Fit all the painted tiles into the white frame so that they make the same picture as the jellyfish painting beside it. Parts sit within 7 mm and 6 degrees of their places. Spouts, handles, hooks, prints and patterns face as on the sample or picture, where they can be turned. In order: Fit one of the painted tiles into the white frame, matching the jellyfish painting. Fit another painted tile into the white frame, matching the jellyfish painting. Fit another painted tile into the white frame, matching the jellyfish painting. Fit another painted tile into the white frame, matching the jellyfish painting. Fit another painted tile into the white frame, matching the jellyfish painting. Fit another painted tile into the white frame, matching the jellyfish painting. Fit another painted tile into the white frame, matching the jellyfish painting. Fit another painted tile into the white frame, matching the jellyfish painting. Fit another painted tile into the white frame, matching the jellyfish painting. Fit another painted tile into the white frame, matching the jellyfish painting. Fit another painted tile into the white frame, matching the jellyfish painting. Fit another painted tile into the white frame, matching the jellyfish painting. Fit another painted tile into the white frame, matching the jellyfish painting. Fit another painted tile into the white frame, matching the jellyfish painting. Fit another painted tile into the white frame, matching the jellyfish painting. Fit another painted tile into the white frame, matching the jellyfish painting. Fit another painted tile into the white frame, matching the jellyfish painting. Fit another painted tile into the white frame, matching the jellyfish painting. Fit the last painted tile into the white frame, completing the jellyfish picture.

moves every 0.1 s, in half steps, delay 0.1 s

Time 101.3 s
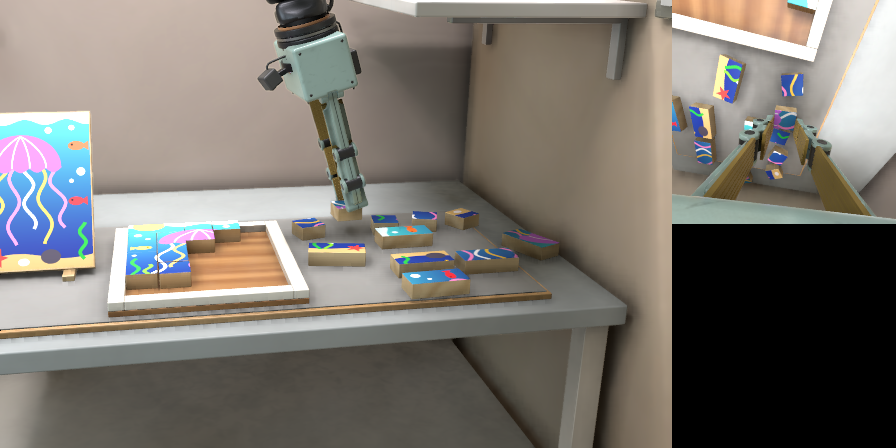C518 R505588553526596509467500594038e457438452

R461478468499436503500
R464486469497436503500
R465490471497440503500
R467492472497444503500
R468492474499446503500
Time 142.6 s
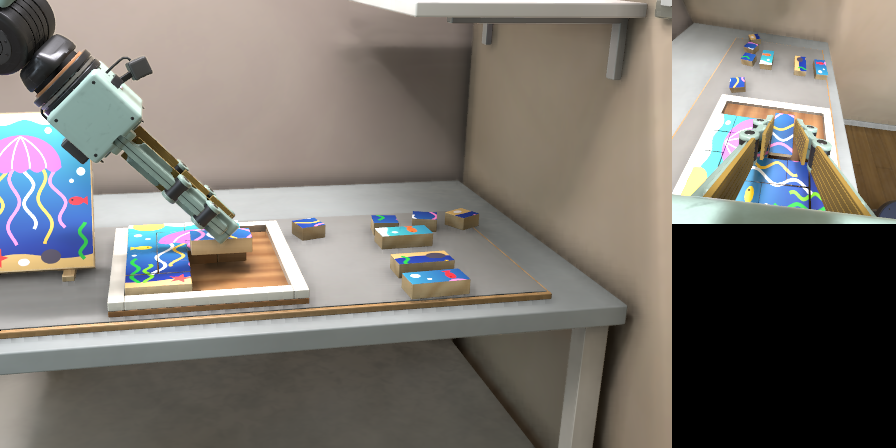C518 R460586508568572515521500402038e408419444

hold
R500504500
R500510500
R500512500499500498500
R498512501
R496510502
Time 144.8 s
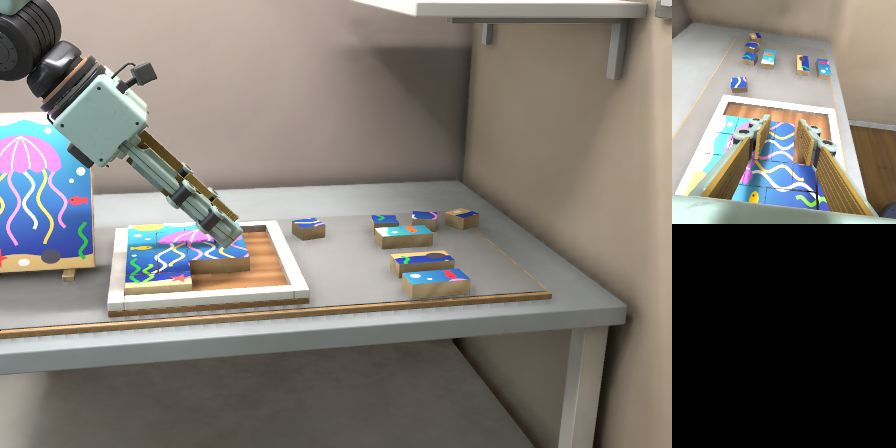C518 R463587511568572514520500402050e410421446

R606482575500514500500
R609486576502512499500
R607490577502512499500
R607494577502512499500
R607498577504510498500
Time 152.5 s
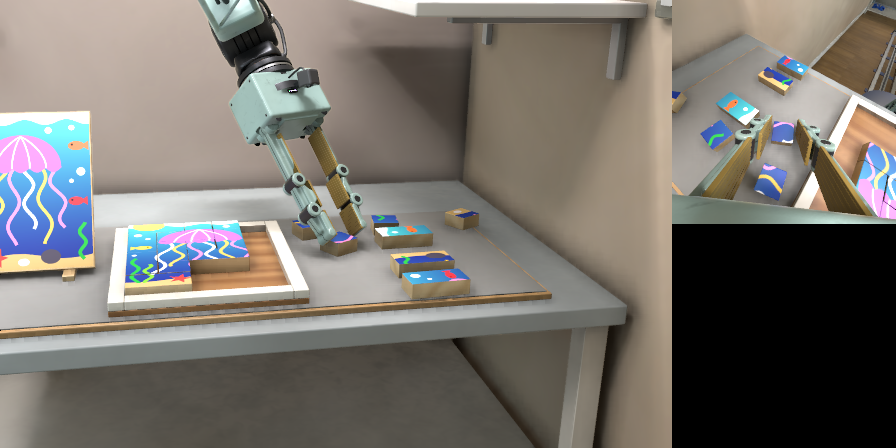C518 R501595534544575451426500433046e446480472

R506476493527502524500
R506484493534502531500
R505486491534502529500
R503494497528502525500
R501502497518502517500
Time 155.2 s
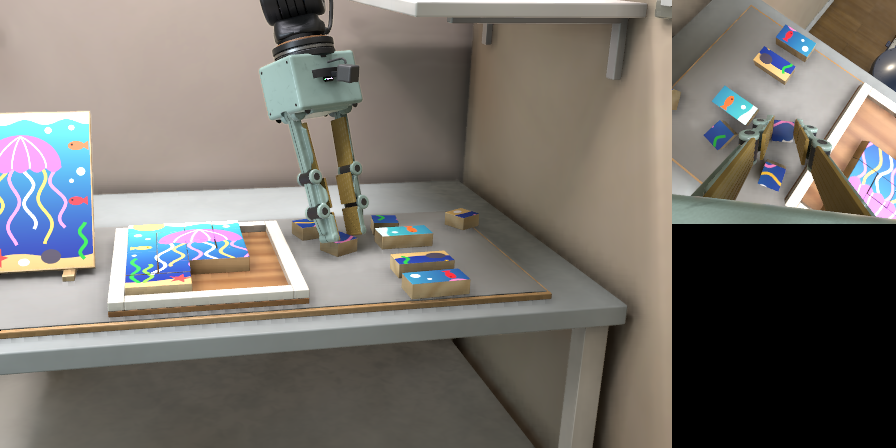C518 R502595533523594474425500434038e458451459

R498464501
R494448496500506500500
R479446485498528501500
R463458472498552501500
R453470465498566501500
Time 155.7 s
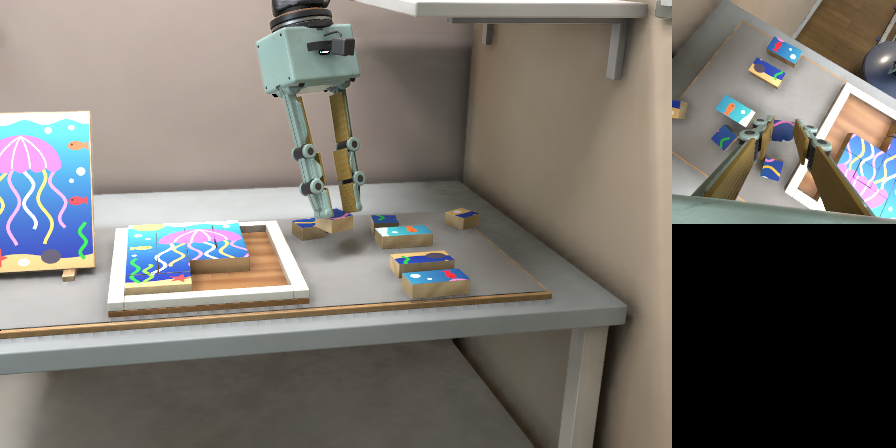C518 R499585531520594473417501444038e457445456

R448476458497572503500
R448484457497574503500
R448490457497576503500
R446490457497576503500
R446492457500576504500
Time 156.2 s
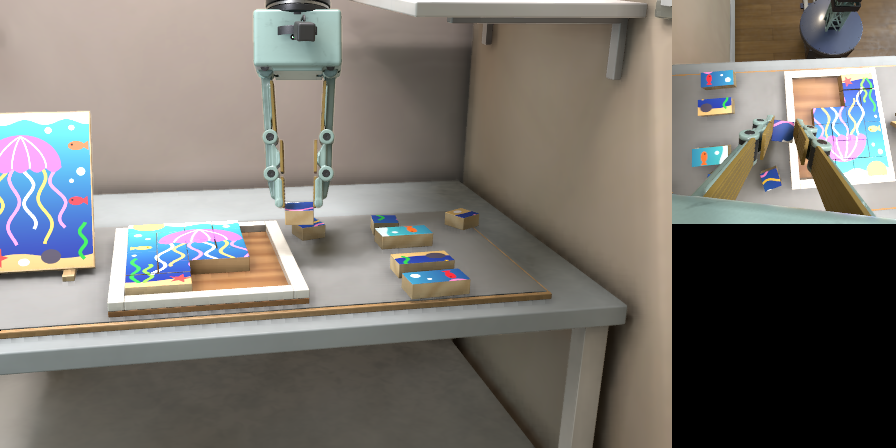C518 R486580520500594466400502504038e459439453

R445496455500576504500
R447496455500576504500
R447498455500574504500
R446498453500574504500
R447502455499572503500
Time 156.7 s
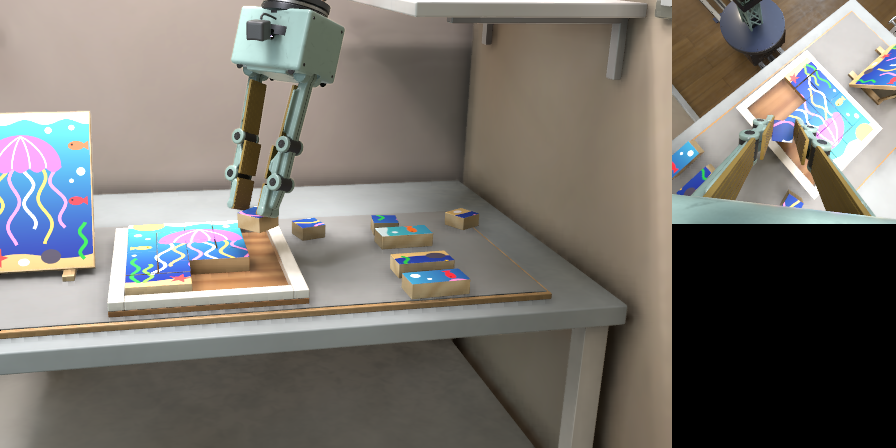C518 R472579509479594474424501565038e462427444

R449508454499572503500
R450514456499568503500
R453518459501562502500
R467524472501542502500
R483528485499522503500
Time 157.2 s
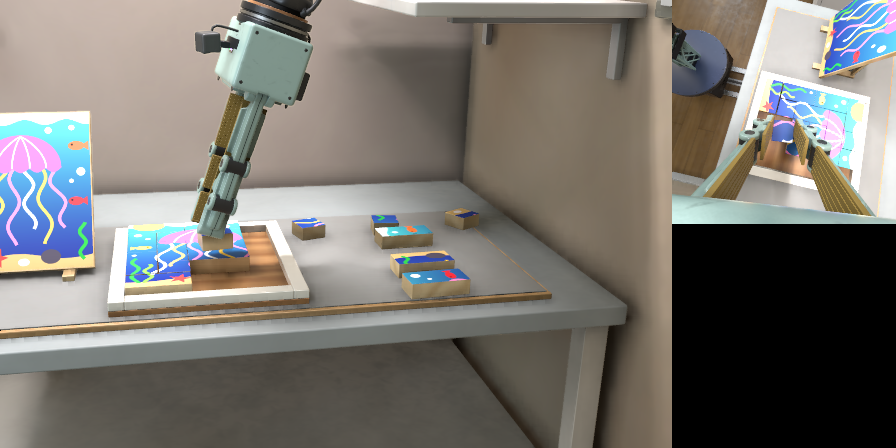C518 R460582498468594491473500596038e462414434

R494524496496508502500
R497514499498502501500
hold
hold
hold
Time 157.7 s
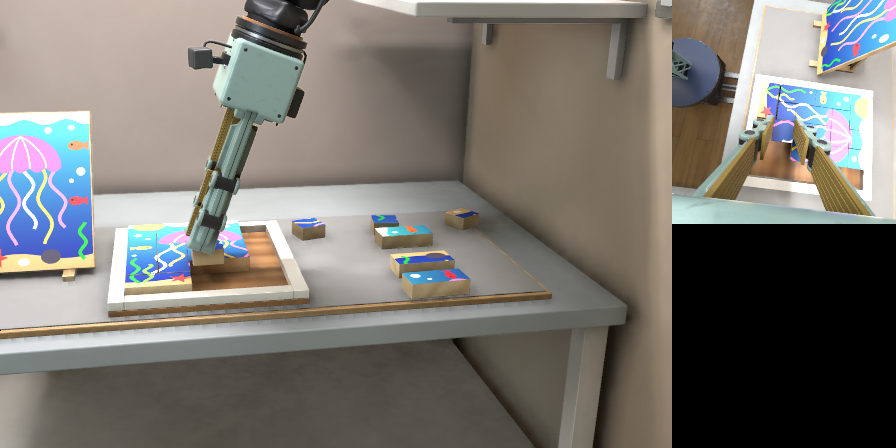C518 R458586497467594493478500598038e462415434

hold
R500502500
R500506500
R500510500
R500510500
R500510500
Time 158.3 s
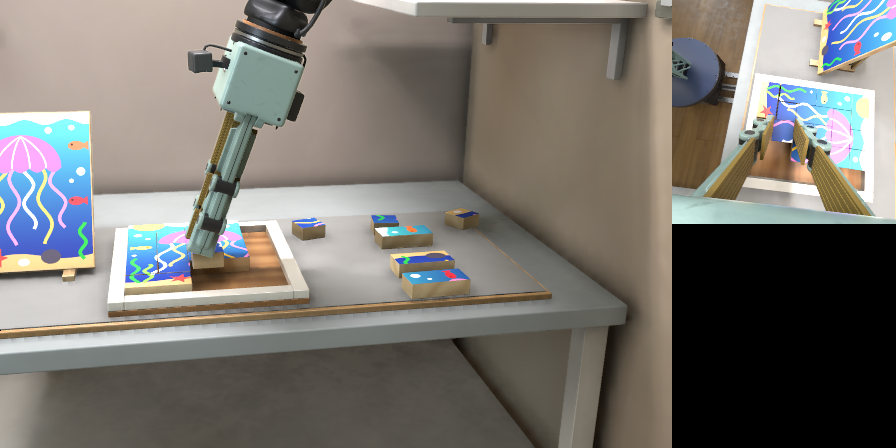C518 R458588497467594493478500598038e462415435

R498510501
R496512502
R497512503
R497512503
R496510502
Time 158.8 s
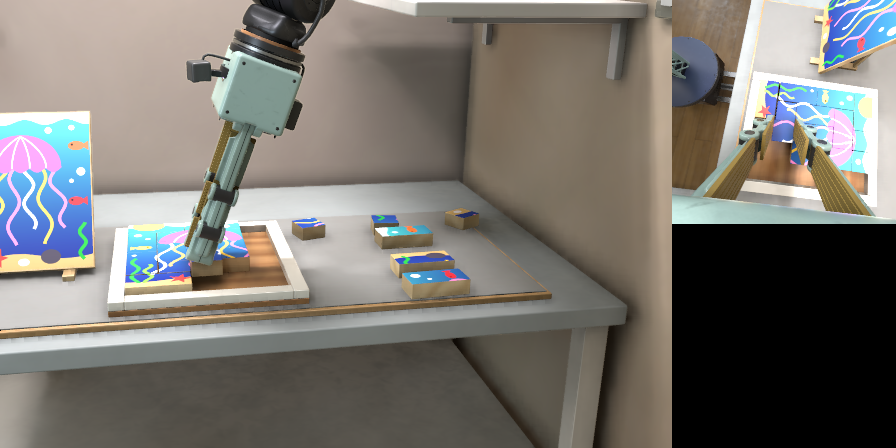C518 R458590498467594493478500598038e462417436

R498508501500500500510
R500506500500500500505
hold
R500502500
hold
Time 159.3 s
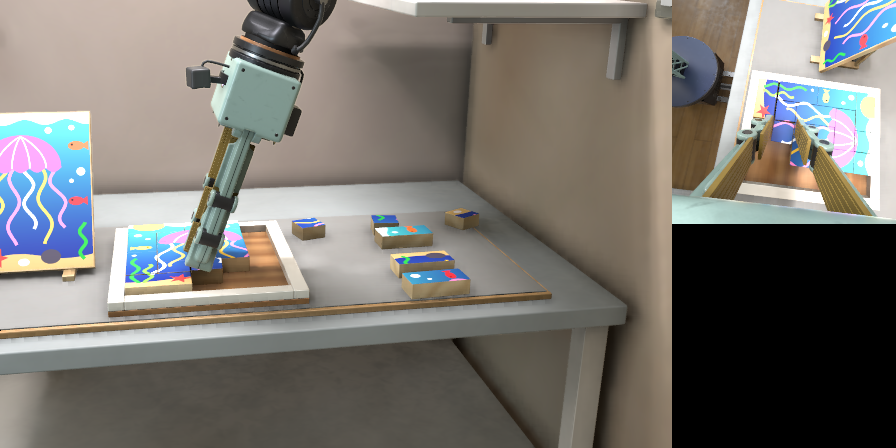C518 R457592498467594492478500598043e463418437

hold
hold
R500494500
R501486502500500500507
R506474510501500497500
R518466527501496493500
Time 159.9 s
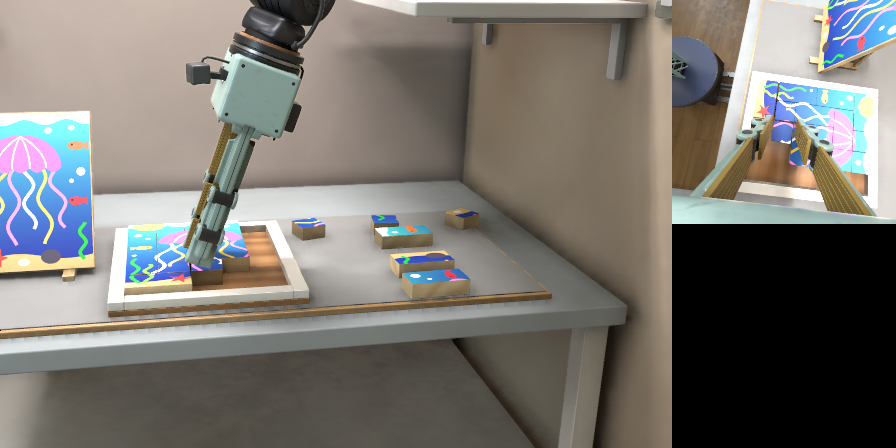C518 R458590498467594493478500598045e462417436

R534462557503492486500
R551468583505488481500
R561478601505484476500
R565488605508484473500
R565498607510484472500
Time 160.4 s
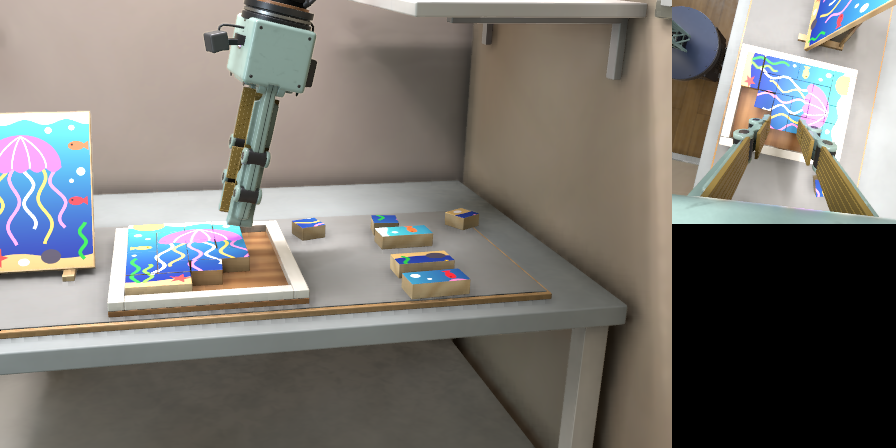C518 R469582516481598493469501595050e460418438

R567502606513484473500
R567512606515484472500
R564520604515486472500
R555530588514488477500
R543540569512490482500
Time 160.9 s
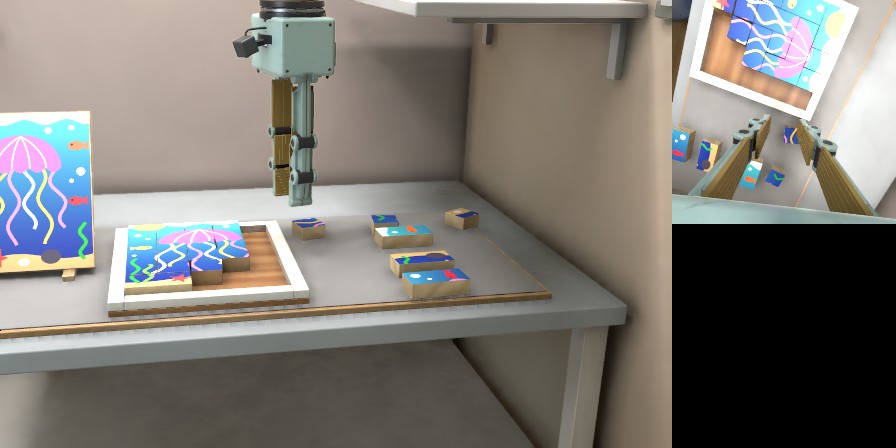C518 R485584543502600500456501590050e458431448

R525538540510494487500
R509532518
R503520501
R500512500
hold
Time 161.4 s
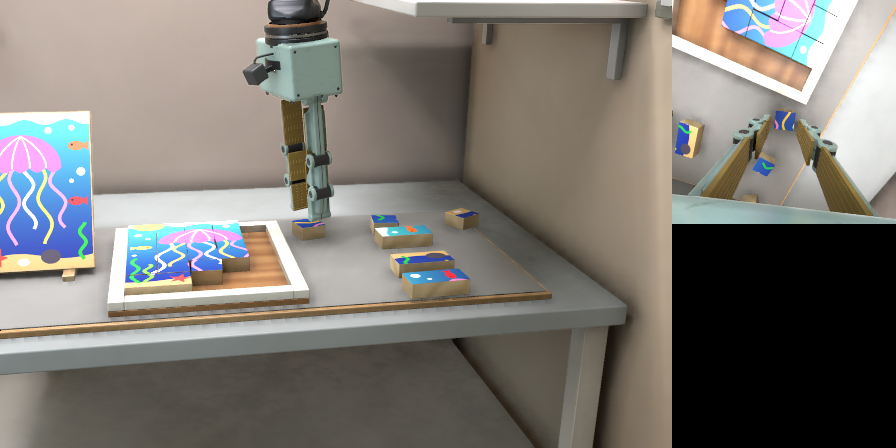C518 R490592550508600504453501588050e458440453

R500502500
hold
hold
hold
R500504500
R500508500
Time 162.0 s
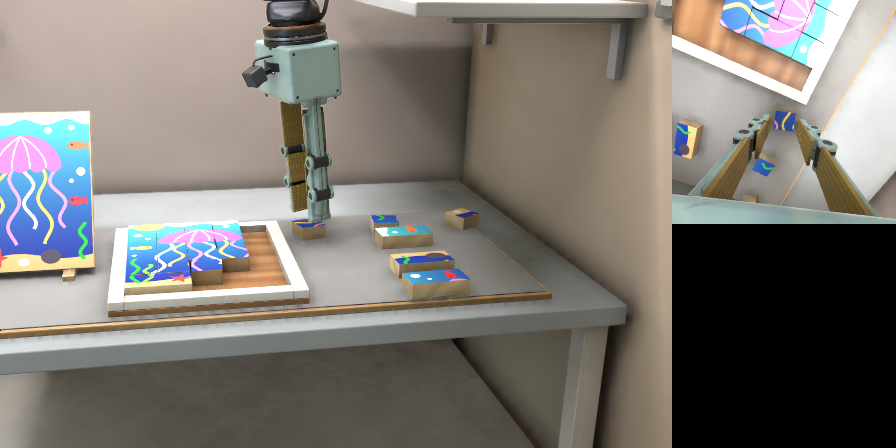C518 R490592550509600505453500588050e458439453

R500510500
R500510500
R500508500502498499500
R500510500
R500508500
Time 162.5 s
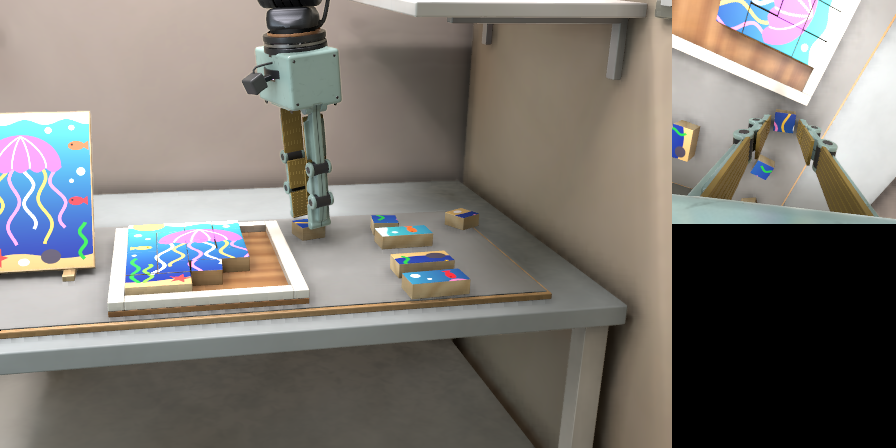C518 R490595550509599505453500588050e458441454

R501508502
hold
R500502500
R500502500500500500482
hold
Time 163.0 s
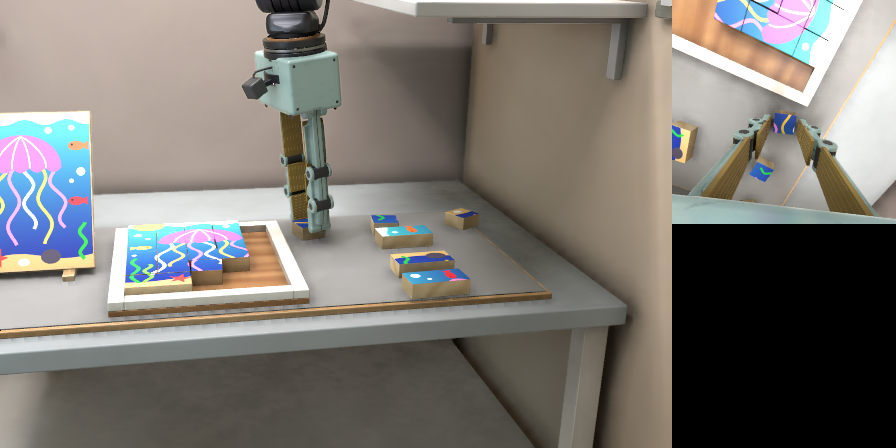C518 R490596550509599505453500588050e458441454

hold
hold
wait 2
R500492500
R500482500500500500490
R500464500
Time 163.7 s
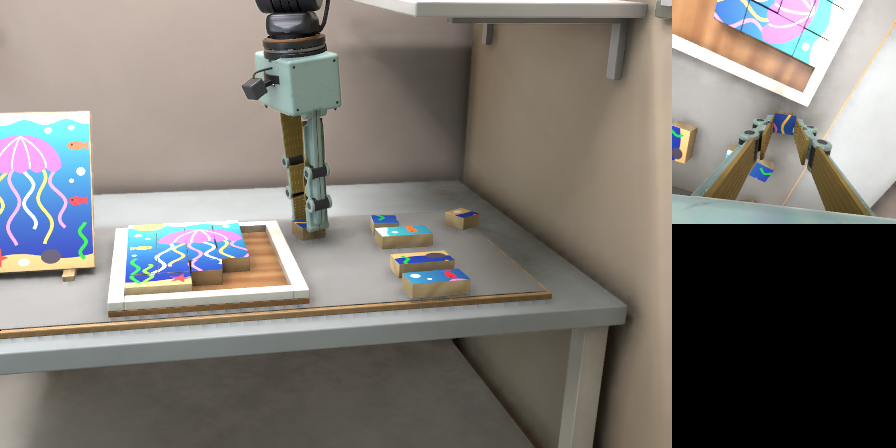C518 R490596550509599505453500588038e458441454

R498452494500496500500
R489448472498482501500
R479454448498464501500
R471462428498450501500
R467472419498442501500
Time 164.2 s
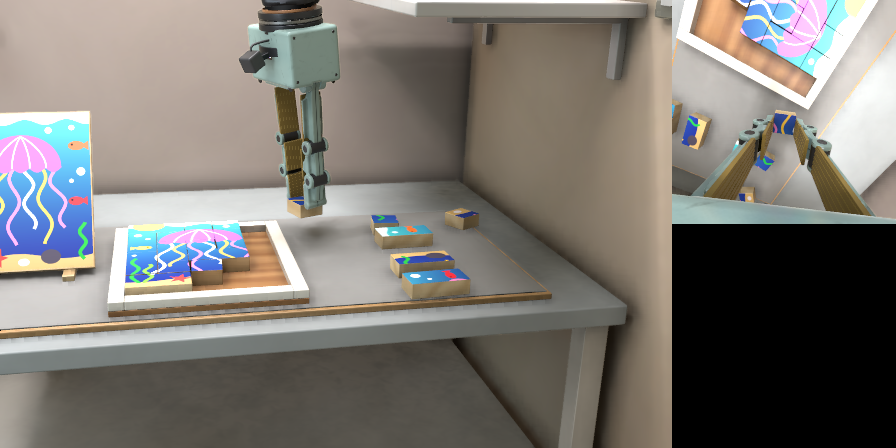C518 R488585545509599507441499581038e456430448

R465482415496438502500
R464488413496436502500
R462492412494436502500
R462494412494436502500
R463500414494436502500
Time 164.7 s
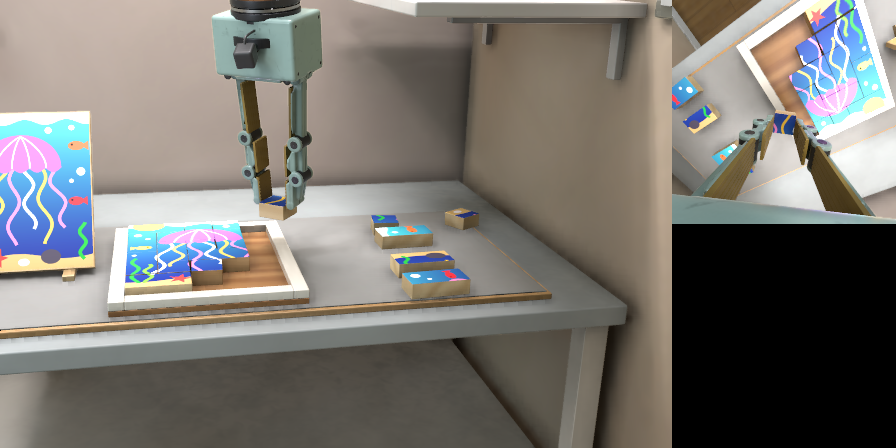C518 R479580523505599512407500538038e453411434

R465506415496436502500
R468516422496442502500
R472524431496450502500
R482528456494468502500
R492528480496484502500
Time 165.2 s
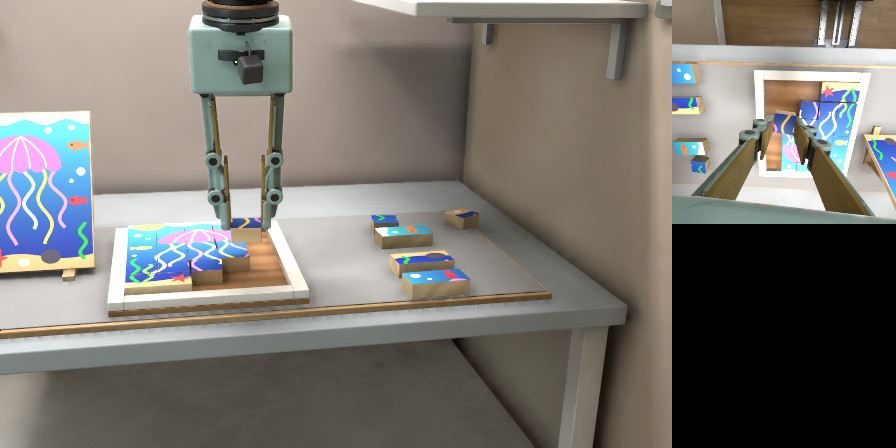C518 R470583502499599512401501486038e452403426

R498524494
R500514500
hold
R500500500
hold
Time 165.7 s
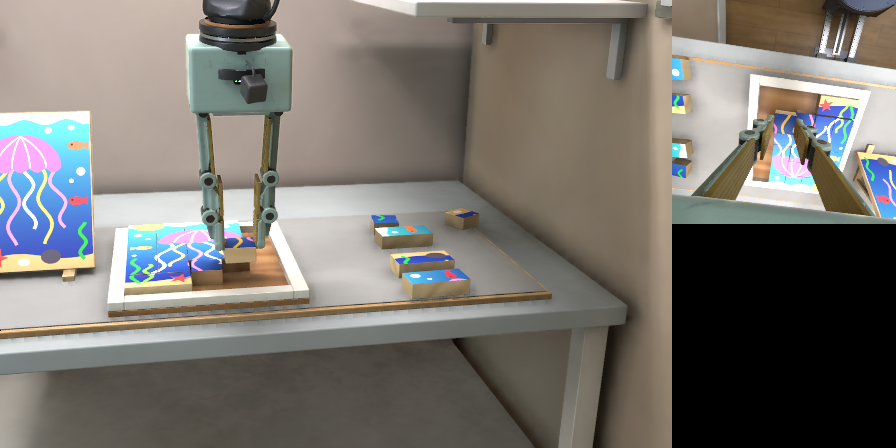C518 R469587500498599510402500479038e453405428

hold
R500502500
R500504500
R500508500
R500512500
R500514500
R498512501
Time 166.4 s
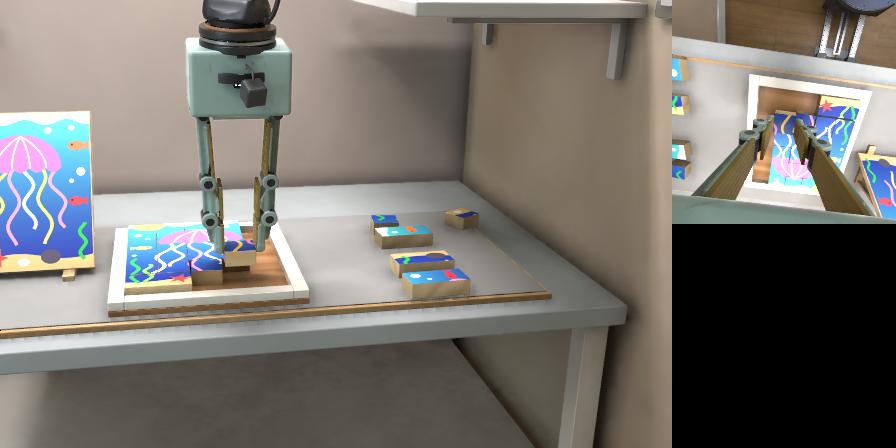C518 R469589500498599510402500479038e453406429

R496510502
R494510502
R494510502
R496508502
R498506501500500500510
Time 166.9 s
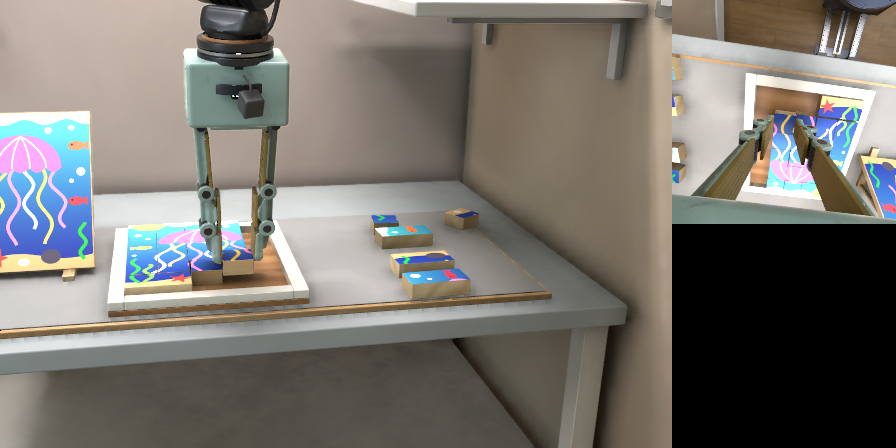C518 R468592500498599510402500479038e453408431

R500504500500500500505
R500504500
hold
hold
hold
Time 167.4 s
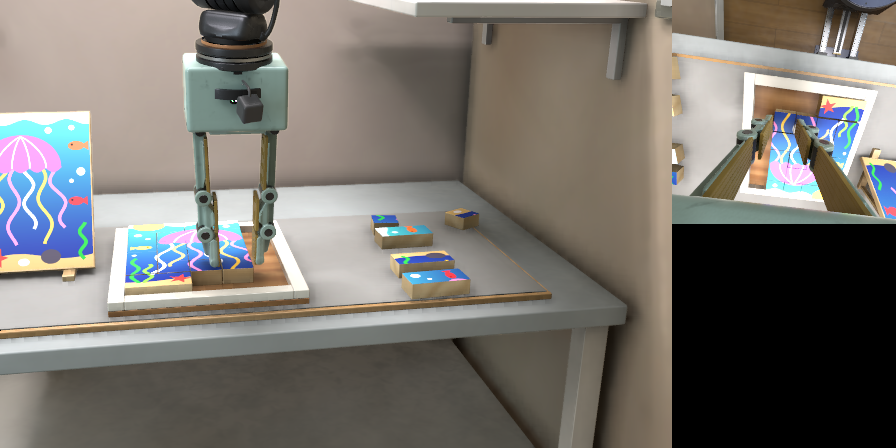C518 R468593500498599510402500479043e453409431

hold
hold
R500492500
R501486502500498500503
R513474510496490500503
R528466521492480497503
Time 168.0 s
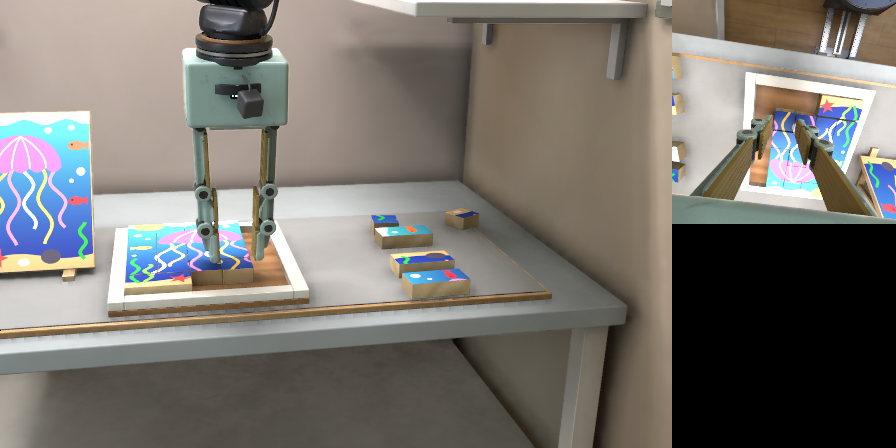C518 R468591500498599510403500478043e453408431

R547464537487464495500
R563470550482452492500
R575482558478444489500
R576488560479442487500
R576490560482440483500
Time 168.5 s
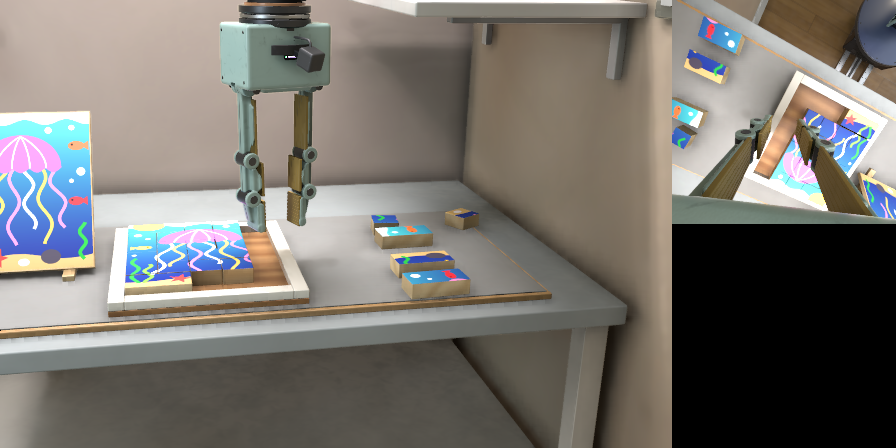C518 R483583511502600495418499443046e457413435

R578494559485440480500
R578496559488438477500
R579500561489436474500
R581504560492434471500
R582508559494434470500
